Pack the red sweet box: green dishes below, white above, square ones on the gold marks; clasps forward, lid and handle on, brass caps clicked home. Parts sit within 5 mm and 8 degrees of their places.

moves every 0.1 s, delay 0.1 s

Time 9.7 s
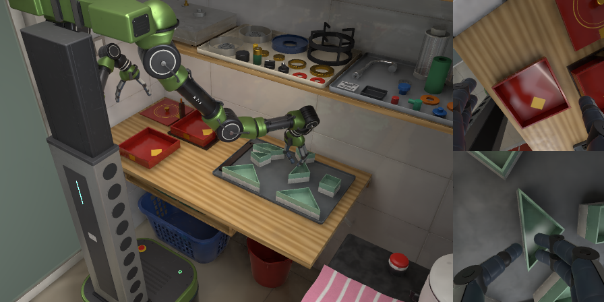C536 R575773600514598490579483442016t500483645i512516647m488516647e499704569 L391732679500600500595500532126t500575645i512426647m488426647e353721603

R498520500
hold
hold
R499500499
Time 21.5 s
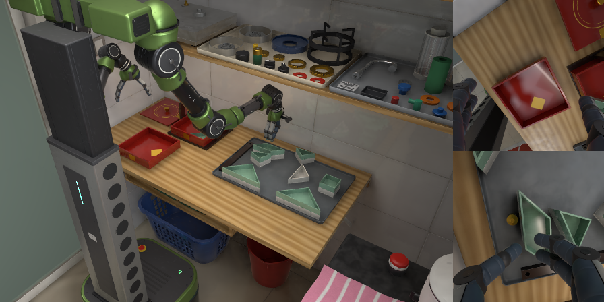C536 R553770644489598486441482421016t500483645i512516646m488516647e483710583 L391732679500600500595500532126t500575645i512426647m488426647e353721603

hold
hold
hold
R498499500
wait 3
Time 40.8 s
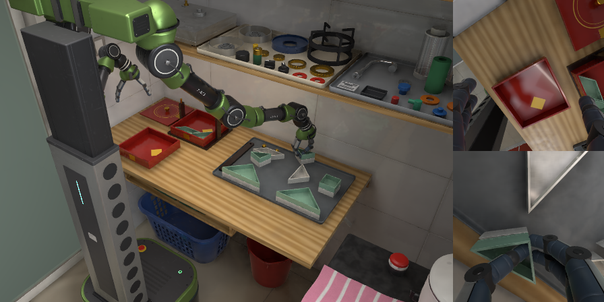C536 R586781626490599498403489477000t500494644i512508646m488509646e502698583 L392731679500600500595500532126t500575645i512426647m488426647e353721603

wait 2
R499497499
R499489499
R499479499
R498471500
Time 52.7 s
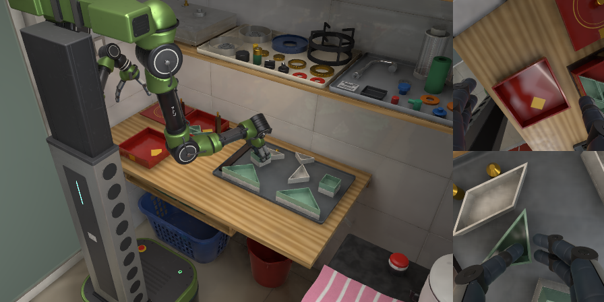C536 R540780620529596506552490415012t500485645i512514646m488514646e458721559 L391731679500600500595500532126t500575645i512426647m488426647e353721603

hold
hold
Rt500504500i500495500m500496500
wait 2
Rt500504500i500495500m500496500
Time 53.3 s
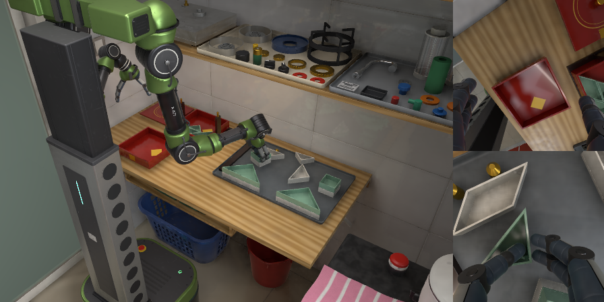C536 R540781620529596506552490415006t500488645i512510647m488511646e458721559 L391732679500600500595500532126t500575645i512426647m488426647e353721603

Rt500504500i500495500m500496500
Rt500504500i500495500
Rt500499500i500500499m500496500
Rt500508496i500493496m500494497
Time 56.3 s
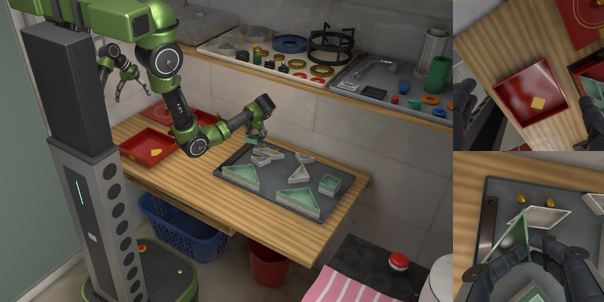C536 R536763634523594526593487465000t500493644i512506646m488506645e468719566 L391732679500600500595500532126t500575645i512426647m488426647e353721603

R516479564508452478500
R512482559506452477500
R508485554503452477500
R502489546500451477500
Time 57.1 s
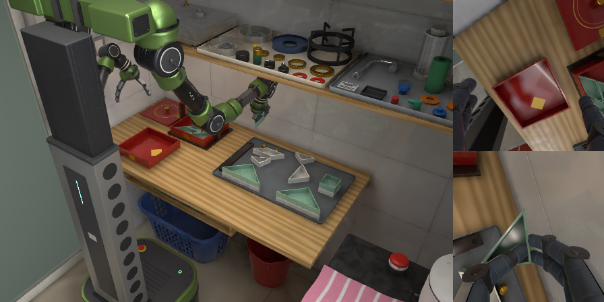C536 R542753669517581556563447557000t500493644i512506646m488506645e482708587 L391732679500600500595500532126t500575645i512426647m488426647e353721603

R482492518486450485500
R479491514484450488500
R476491511483450490500
R472491507481450492500
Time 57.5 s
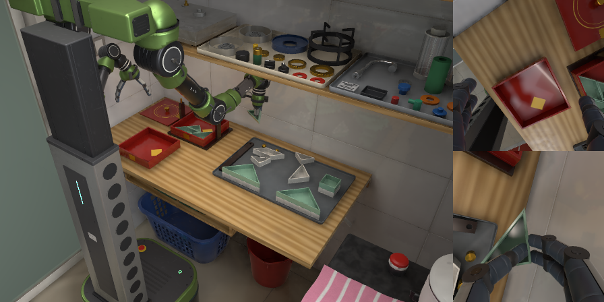C536 R538752675504586551520449584000t500493644i512506646m488506645e484702597 L391732679500600500595500532126t500575645i512426647m488426647e353721603

R469492504480450494500
R465493502478451497500
R461494501478451499500
R457495500477451501500
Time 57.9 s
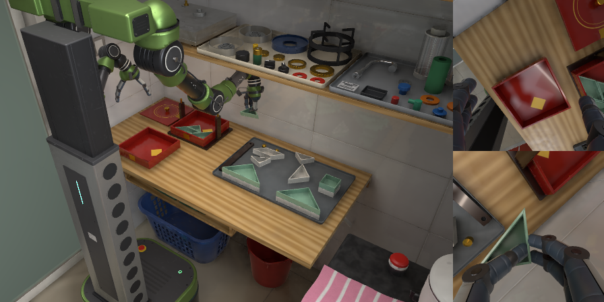C536 R528750677487596527462471588000t500493644i512506646m488506645e481697606 L391732679500600500595500532126t500575645i512426647m488426647e353721603

R455496500478451503500
R455497504480451503500
R457499509483450503500
R462500518488448501500
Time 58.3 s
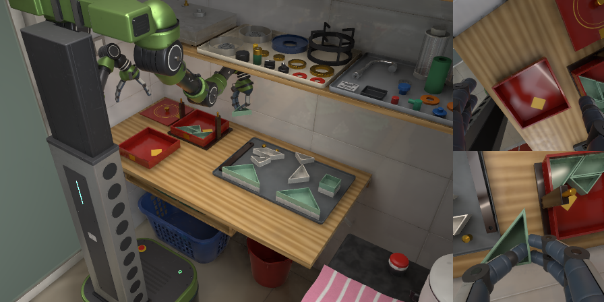C536 R514749678479598494421487560000t500493644i512506646m488506645e475694613 L391732679500600500595500532126t500575645i512426647m488426647e353721603

R467501526493448500500
R468502535497453500500t500521488
R465503540499462500500
R459505538500475500500
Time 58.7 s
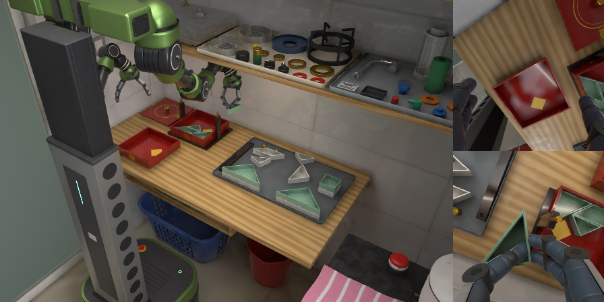C536 R503749685488595473401490511000t500493644i512506646m488506645e467691619 L391732679500600500595500532126t500575645i512426647m488426647e353721603

R455507531
R457508517
R463508504
R476506496
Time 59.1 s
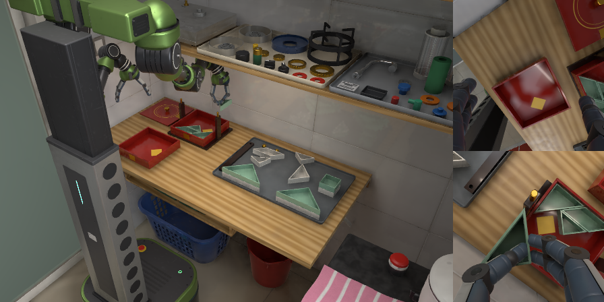C536 R491751696494595470401490489000t500493644i512506646m488506645e461685626 L391732679500600500595500532126t500575645i512426647m488426647e353721603

hold
R496500497501500501500
R499499498
hold
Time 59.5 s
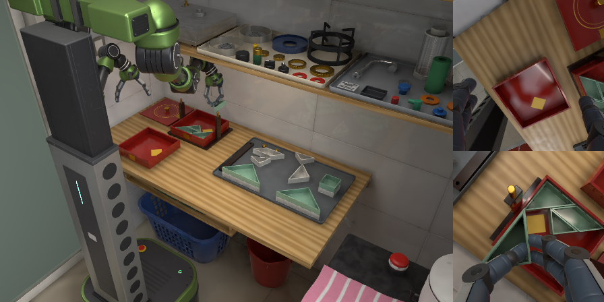C536 R485753696494595471401490489000t500493644i512506646m488506645e458687625 L391732679500600500595500532126t500575645i512426647m488426647e353721603

hold
hold
hold
hold
R500501499 L500501498
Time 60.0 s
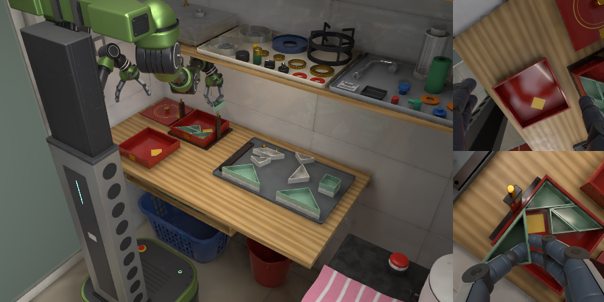C536 R485753696493596471401490489000t500493644i512506646m488506645e458687625 L391732679500600500595500532126t500575645i512426647m488426647e353721603

R500508499e500506502 L500508499e500509502
R500517499e500516502 L500517499e500518502
R500526499e500524501 L500527499e500526501
R500532499e500526502 L500532499e500529499
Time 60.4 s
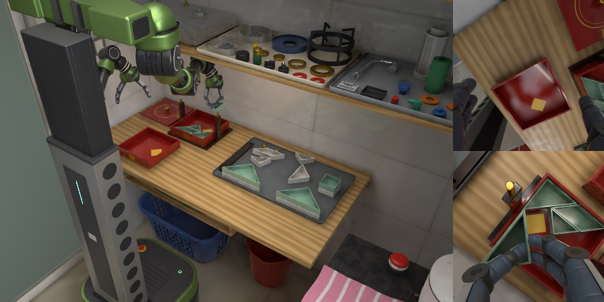C536 R485755696493596471401490489000t500493644i512506646m488506645e458689625 L391734679500600500595500532126t500575645i512426647m488426647e353723603

R500533499e500527502 L500533499e499529499
R500531499e500527502 L500531498e500529500
R500527498e500528501 L500528498e500529502
R500522498e500529500 L500523498e501530505
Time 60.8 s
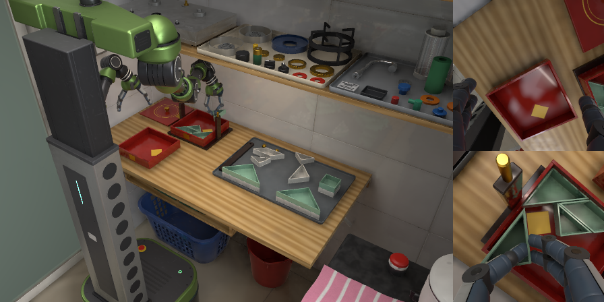C536 R485767696493596471401490489000t500493644i512506646m488506645e458698625 L391745679500600500595500532126t500575645i512426647m488426647e353732602

R500514498e500521500 Le501522506
L501507499
hold
hold
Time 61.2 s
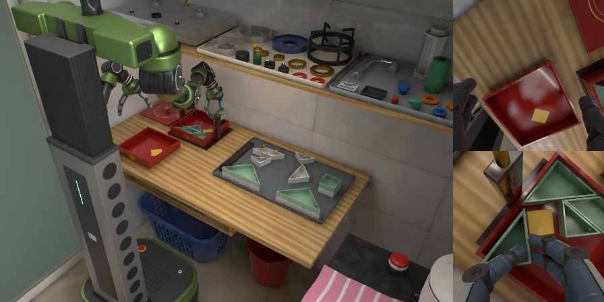C536 R485771696493596471401490489000t500493644i512506646m488506645e458706625 L391750679500600500595500532126t500575645i512426647m488426647e353740603

L500500498
hold
hold
R502503494
R502508489499500500500m500481490
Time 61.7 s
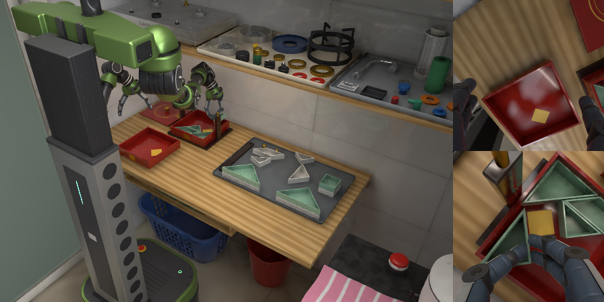C536 R485772696493596471401490489000t500493644i512506646m488506645e458706625 L391750679500600500595500532126t500575645i512426647m488426647e353740603

R502514489
R501518492
R501520496
R500522498
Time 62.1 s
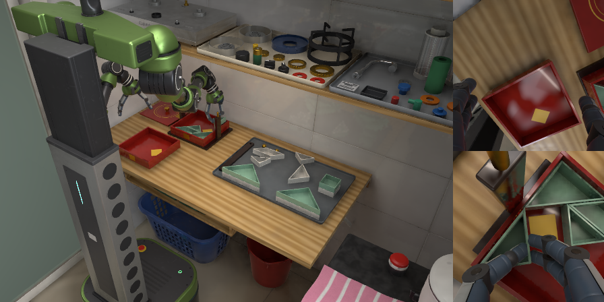C536 R485776693493595470401489489000t500493644i512506646m488506645e458708623 L391750679500600500595500532126t500575645i512426647m488426647e353740603

R500519499
R500516499
R502511497
R503506496
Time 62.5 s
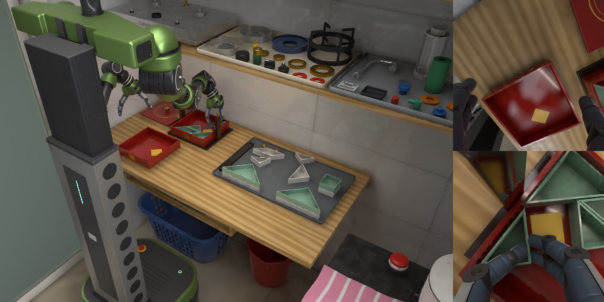C536 R485782693493595470401489489000t500493644i512506646m488506645e458706625 L391750679500600500595500532126t500575645i512426647m488426647e353740603

hold
hold
R501500498
hold
hold
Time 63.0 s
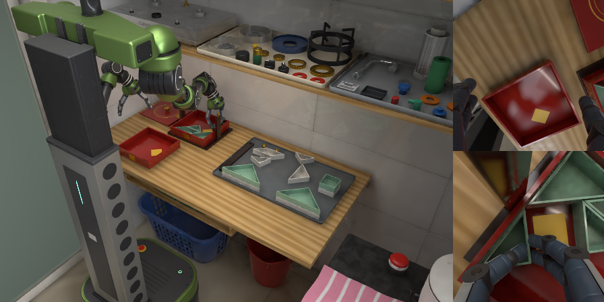C536 R486783692493595470401489489000t500493644i512506646m488506645e459706624 L391750679500600500595500532126t500575645i512426647m488426647e353740603

Rt500511495i500490495m500490495
Rt500499500i500499500m500499500
Rt500498500i500501500m500501500
Rt500498500i500503500m500503500
Rt500497500i500504500m500504500
Rt500497500
hold
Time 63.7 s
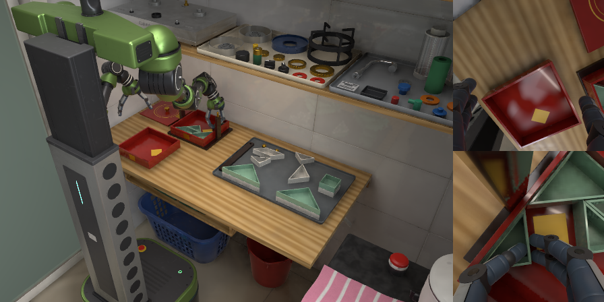C536 R486784692493595470401489489004t500489644i512510646m488510646e459706624 L391750679500600500595500532126t500575645i512426647m488426647e353740603

Rt500498500i500503500m500503500
R500491498t500498500i500503500
R500478499t500498501m500503501
R500458499500506500500t500498501
R501439498501518500500
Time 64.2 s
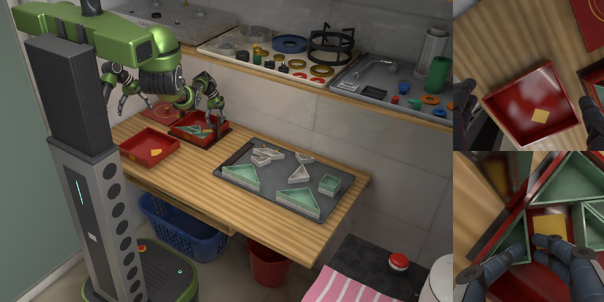C536 R486782692493595470401489489011t500486645i512513646m488513646e458707624 L391750679500600500595500532126t500575645i512426647m488426647e353740603

R512430496503530500500
R530433491507537500500
R552450484511540499500
R569475478515541499500
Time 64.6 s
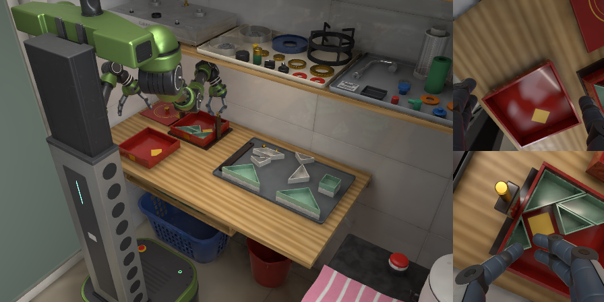C536 R489762692487596476401490513013t500485645i512514646m488514647e461708623 L391750679500600500595500532126t500575645i512426647m488426647e353740603

R579498471516544498500
R582515467517547499500
R581522464517550500500
R578525462517552501500
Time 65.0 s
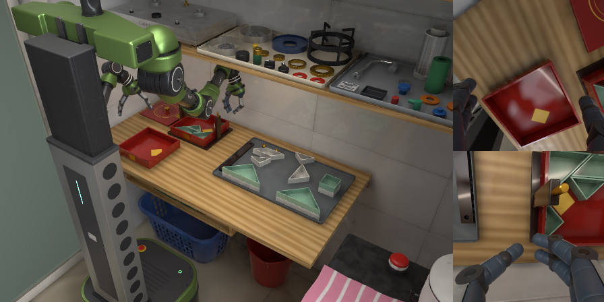C536 R511758685483599501418485555013t500485645i512514646m488514647e473712615 L391750679500600500595500532126t500575645i512426647m488426647e353740603

R574523460517553501500
R571521459516553502500
R568518457516554502500
R566515456516554503500
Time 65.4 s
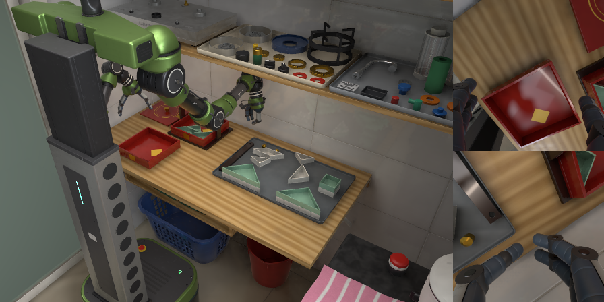C536 R535766673490596527460471587013t500485645i512514646m488514647e483717603 L391750679500600500595500532126t500575645i512426647m488426647e353740603

R563512454515554504500
R561509453515554505500
R558507450514555505500
R556503448513555506500
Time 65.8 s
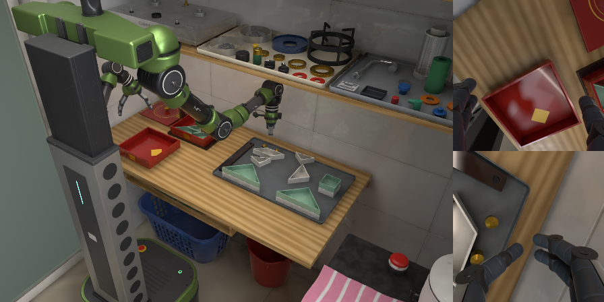C536 R556770659508589544515455588013t500485645i512514646m488514647e490720592 L392750679500600500595500532126t500575645i512426647m488426647e353740603

R553500445512555508500
R550497442511555509500
R548495438510555510500
R545494434509554511500
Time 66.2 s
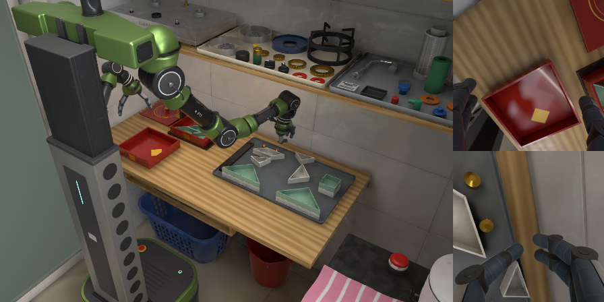C536 R574771642529585545564448557013t500485645i512514646m488514647e495722582 L392750679500600500595500532126t500575645i512426647m488426647e353740603

R542494430507554513500
R538495426506554515500
R535497422503553516500
R533498419501551518500
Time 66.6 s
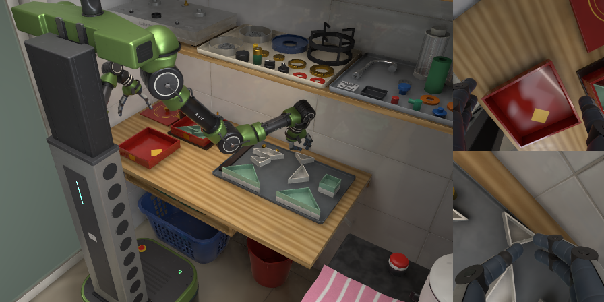C536 R588769620541586531589455505013t500485645i512514646m488514647e500722573 L392750679500600500595500532126t500575645i512426647m488426647e353740603

R529499422499547518500
R525498427497541518500
R521499438497533516500
R519498451497524512500
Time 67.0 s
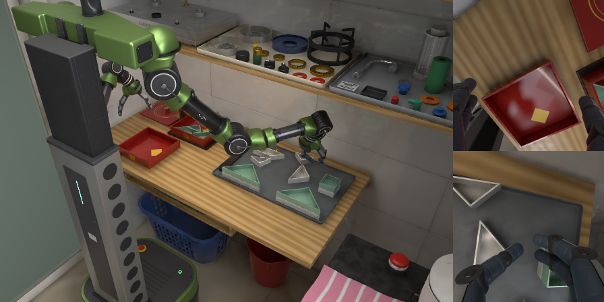C536 R597770595534593511586473457013t500485645i512514646m488514647e508717564 L392750679500600500595500532126t500575645i512426647m488426647e353740603

R514498467498516508500
R508497481
R503498492
hold
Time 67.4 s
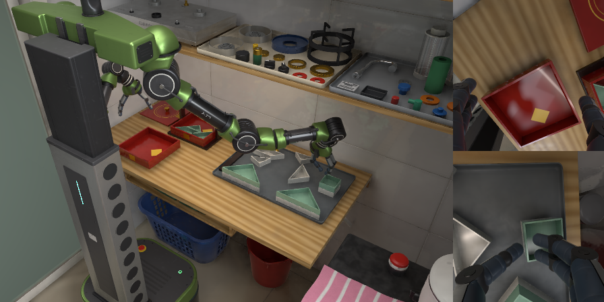C536 R602770582525597502578482440013t500485645i512514646m488514647e516710560 L392750679500600500595500532126t500575645i512426647m488426647e353740603

hold
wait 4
R498498501
hold
hold
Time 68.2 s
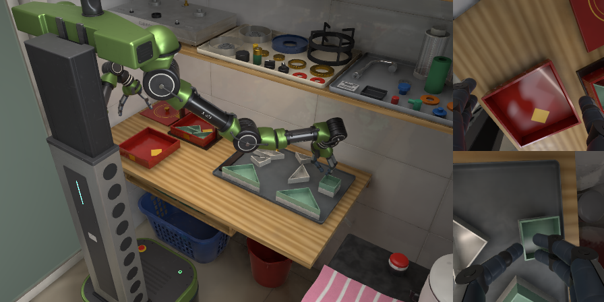C536 R602769581524597501577482439013t500485645i512514646m488514647e516710560 L392750679500600500595500532126t500575645i512426647m488426647e353740603

hold
hold
R499511500
R499524500
R498532500
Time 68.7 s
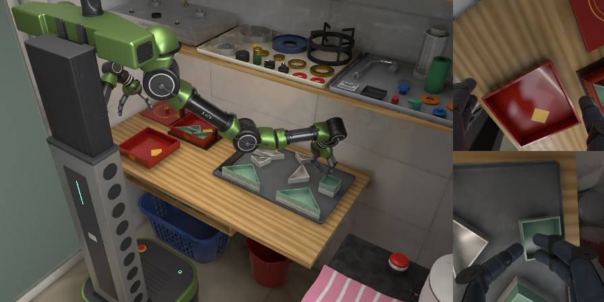C536 R602770581525597502577481439013t500485645i512514646m488514647e516710560 L392750679500600500595500532126t500575645i512426647m488426647e353740603

R498530500
R498521500
hold
hold
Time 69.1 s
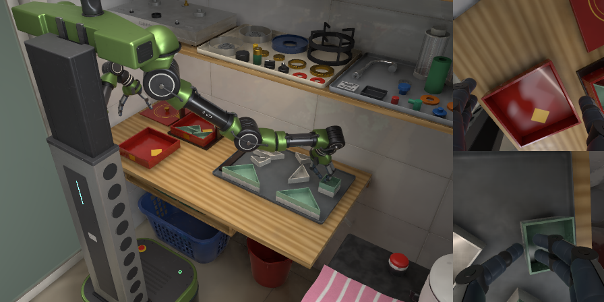C536 R602780582524597501577482439013t500485645i512514646m488514647e517709560 L392750679500600500595500532126t500575645i512426647m488426647e353740603

hold
hold
hold
Rt500505500i500496500m500495500
hold
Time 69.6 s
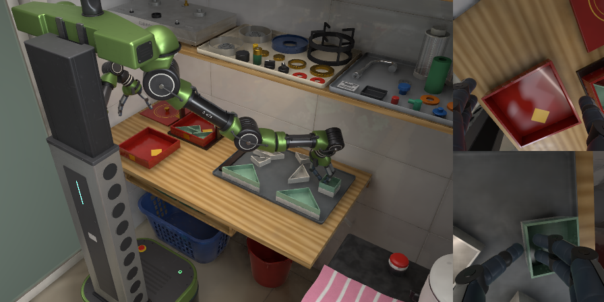C536 R602781582525597502577481439013t500485645i512514646m488514647e517709560 L392750679500600500595500532126t500575645i512426647m488426647e353740603

Ri500496500m500494500
Rt500505500i500495500m500494500
Rt500505500m500494500
Rt500503500i500495500
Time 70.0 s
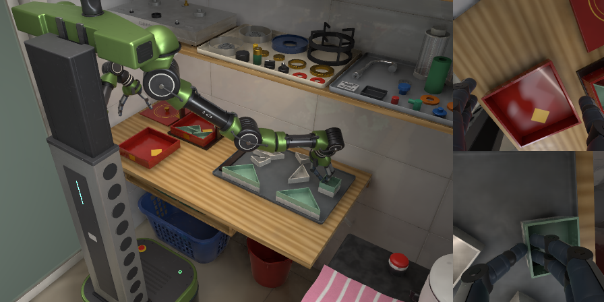C536 R602781582524597502577482439002t500490646i512509647m488508647e517709560 L392750679500600500595500532126t500575645i512426647m488426647e353740603

R499499499i500499500m500497499
Rt500511494i500493496m500491495
Rt500520488i500486492m500483491
Rt500525484i500481489m500479488
R499498500t500524486
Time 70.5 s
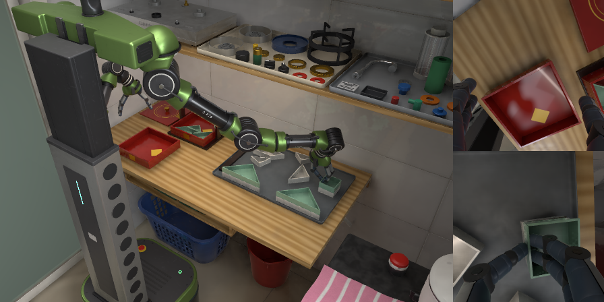C536 R602781581524597502577482439000t500492645i512508646m488507647e517709560 L392750679500600500595500532126t500575645i512426647m488426647e353740603

hold
hold
hold
R499493500
R499484500
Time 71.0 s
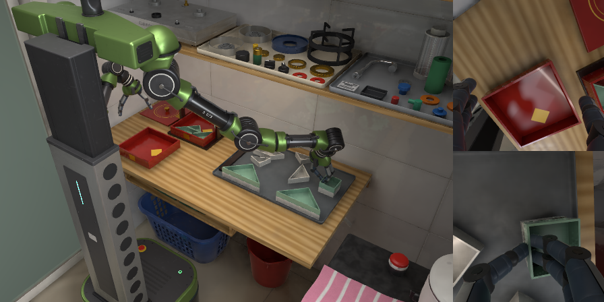C536 R602781581524597502577482439000t500493644i512508646m488506647e517709560 L392750679500600500595500532126t500575645i512426647m488426647e353740603

R498475500
R498468500
R498471500
R499480499
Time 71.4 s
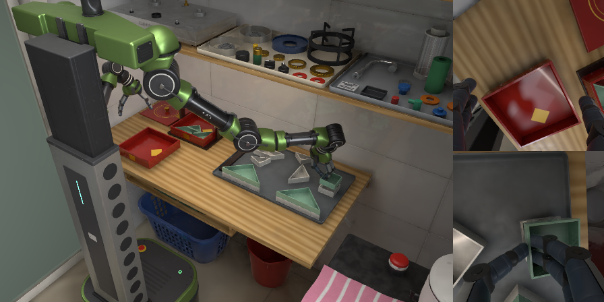C536 R602775582525597502577482439000t500493644i512508646m488506647e516710560 L392750679500600500595500532126t500575645i512426647m488426647e353740603

hold
R499495499
hold
hold
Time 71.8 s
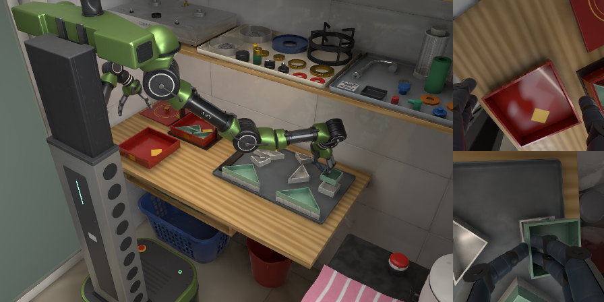C536 R602771581524597502577482439000t500493644i512508646m488506647e516710560 L392750679500600500595500532126t500575645i512426647m488426647e353740603

hold
R487498507500502499500
R474498515500504498500
R456498526501507497500t500522487i500481490m500479489
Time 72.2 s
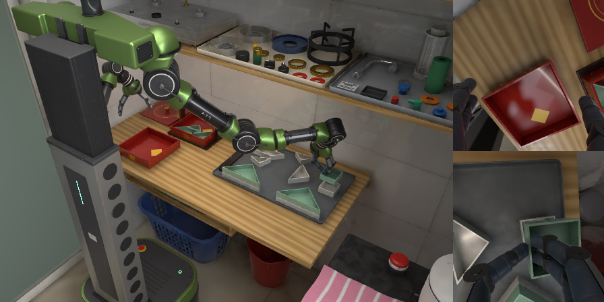C536 R601770582525597501576481438000t500493644i512508646m488507647e515711560 L392750679500600500595500532126t500575645i512426647m488426647e353740603

R443496533502510496500
R431495538503511497500
R424495539503511498500
R421496538502511500500
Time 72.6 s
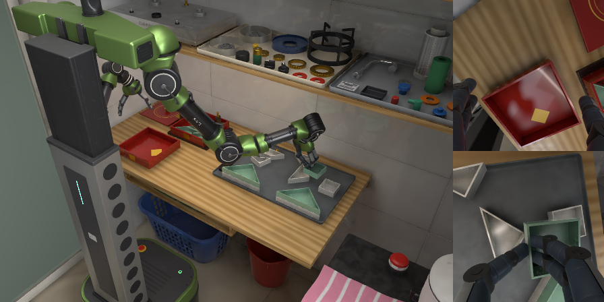C536 R584769593529596500569480430000t500493644i512507646m488506647e499724563 L392750679500600500595500532126t500575645i512426647m488426647e353740603

R419497536501510501500
R419497534500509502500
R418498533500509503500
R419498534499509504500
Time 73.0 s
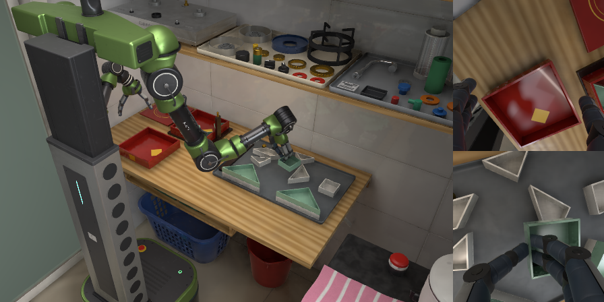C536 R559769605528596498561480423000t500493644i512507646m488506647e479735564 L392750679500600500595500532126t500575645i512426647m488426647e353740603

R420498536499510503500
R422498540499510502500
R424499544500511502500
R427498549501511501500
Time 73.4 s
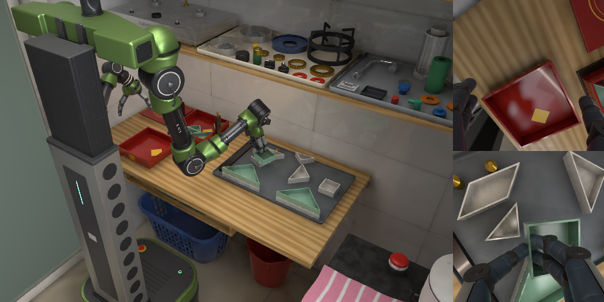C536 R534768618525597493553481417000t500493644i512507646m488506647e463739562 L391750679500600500595500532126t500575645i512426647m488426647e353740603

R429498552501512501500
R431498554501512501500
R431498555501512500500
R432499555501512500500
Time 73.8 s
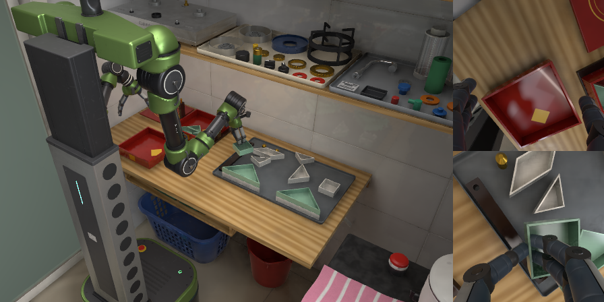C536 R512768635523597490541481411000t500493644i512507646m488506647e455740562 L391750679500600500595500532126t500575645i512426647m488426647e353740603

R431498555501512500500
R432498555501511500500
R432498556501511500500
R434499557501511500500
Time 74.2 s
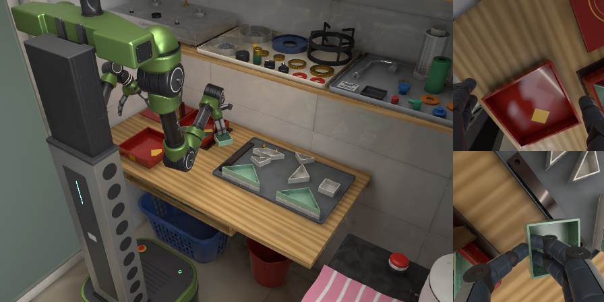C536 R492768653522597487529481406000t500493644i512507646m488506647e453740567 L391750679500600500595500532126t500575645i512426647m488426647e353740603

R438499560501510501500
R450502566501509501500
R464504571501508500500
R482507569501506500500
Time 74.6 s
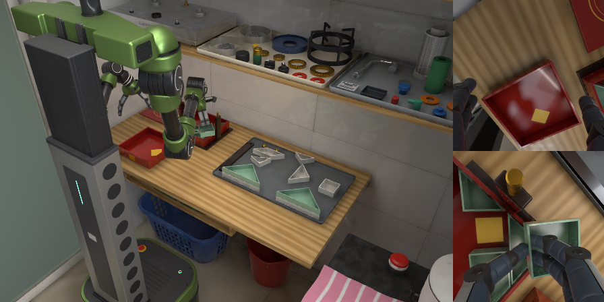C536 R474768673521597485519481404000t500493644i512507646m488506647e452736581 L391750679500600500595500532126t500575645i512426647m488426647e353740603

R497508563501504500500
R508508551
R512506539
R510504524t500521488i500480490m500479488
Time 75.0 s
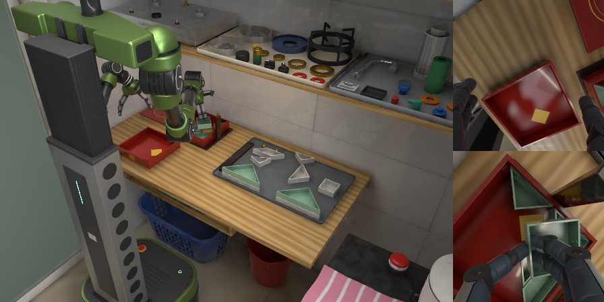C536 R472771693520597484514481403000t500493644i512507646m488506647e452728599 L391750679500600500595500532126t500575645i512426647m488426647e353740603

hold
hold
R502499500501500500500
hold
